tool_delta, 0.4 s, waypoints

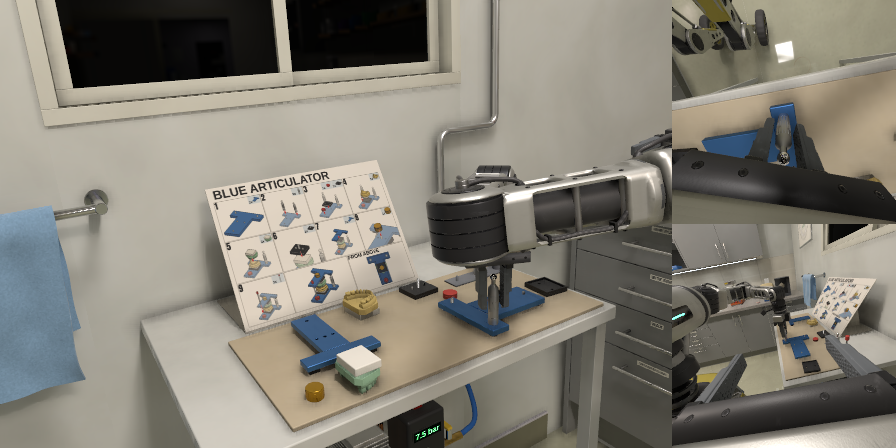R 633 205 1031, -91 15 -38, -39 -6 92, 110. L 246 405 848, 0 100 0, -100 0 -9, 28. Base. Camera 474, -2 28 96, 100 8 0

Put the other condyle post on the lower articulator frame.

R500500500 L500500479500500499500 B500500500
